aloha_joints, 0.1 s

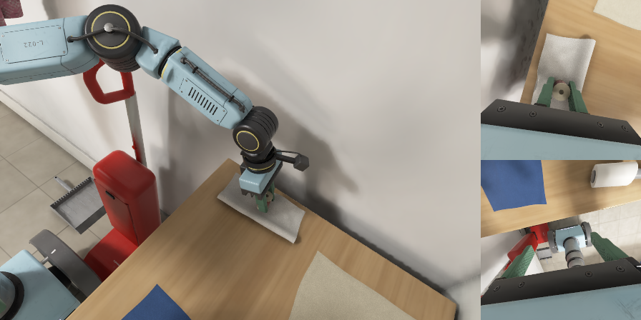R joints 111 7 -88 81 -70 98 -104, 421 28 188, 0 0 -100, 0 -100 0, 110. L joints -66 130 36 56 124 -52 -1, 585 538 28, 33 4 -94, 10 -99 0, 27. Torso joints 233. Camera 674 137 636, -26 58 -77, 81 56 15
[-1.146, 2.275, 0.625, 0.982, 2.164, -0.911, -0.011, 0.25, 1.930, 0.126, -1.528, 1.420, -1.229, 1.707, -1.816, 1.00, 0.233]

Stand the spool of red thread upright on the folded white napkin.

[-1.146, 2.275, 0.626, 0.981, 2.164, -0.911, -0.012, 0.46, 1.930, 0.126, -1.528, 1.420, -1.229, 1.707, -1.816, 1.00, 0.233]
